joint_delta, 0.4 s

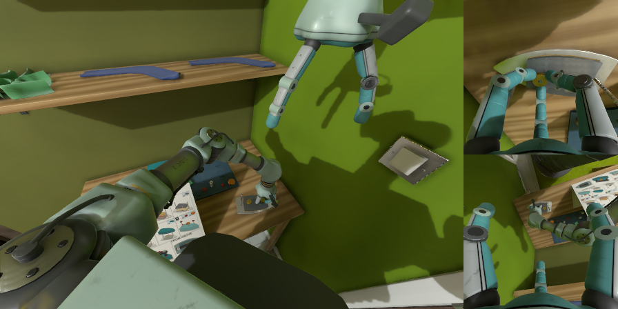R joints 160 -2 -133 82 -44 99 108, 383 23 619, 0 0 -100, 0 100 0, 142, tips 0 -82 147, 71 41 147, -71 41 147. L joints 77 10 -119 70 105 -66 60, 524 61 38, 0 0 -100, -93 37 0, 20, tips 0 16 145, 16 -8 146, -17 -9 146. Torso joints 460. Base. Camera 101 35 744, 65 30 -70, 42 -91 0

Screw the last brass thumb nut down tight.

R498499499498499501499500 L484501517486492491365484t500490495i484507492m515507493 B500500500
